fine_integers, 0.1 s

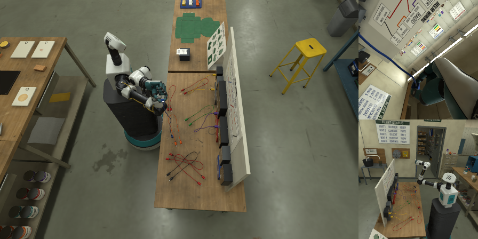R 331 -539 701, 17 -98 9, 98 17 0, 3, tips 16 34 124, 16 59 125, 7 45 63, -10 43 56, -22 42 50. Base. Camera 387 -1129 1562, 2 47 -88, 99 -13 -5
33147,-53873,70085,10201,12180,-11176,306,1557,3359,12405,1576,5864,12514,690,4465,6268,-990,4285,5597,-2192,4206,5049,0,0,0

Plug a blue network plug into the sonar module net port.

33102,-54133,70012,10215,12183,-11163,0,2055,6776,10793,2275,2593,10734,680,4433,6344,-1007,4267,5589,-2156,4208,5039,433,742,-95
